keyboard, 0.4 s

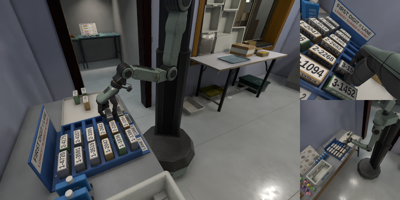R -240 504 649, -1 100 0, -91 -1 -42, 18, tips 20 30 148, 20 81 150, 8 54 75, -13 52 68. Base. Camera 587, 0 54 84, 100 1 0

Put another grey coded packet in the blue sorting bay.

> z3 thumb 0 -3 0 index 0 3 0
